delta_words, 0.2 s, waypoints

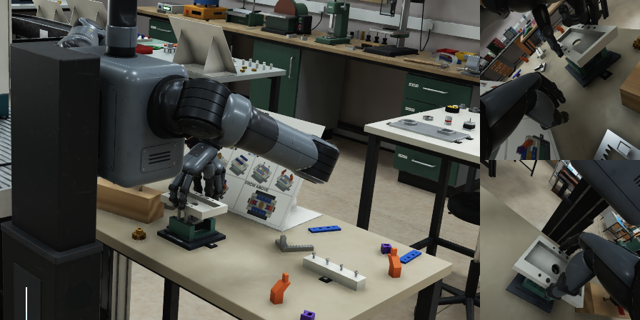R -62 632 1703, -1 100 -1, -69 -1 -72, 81, tips 17 -1 124, 28 96 125, 6 97 124, -14 42 56. L -41 682 1859, 0 100 0, -66 0 76, 19, tips 17 -29 123, 25 -64 125, 6 -64 125, -13 -41 67. Base. Camera 734, 2 29 96, 100 -8 0

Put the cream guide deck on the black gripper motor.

R down 1 near 1 close 15t501527500i499485502m500487499r500500500 L right 0 open 1t500500500i500499500m500500500r500500500 B500500500
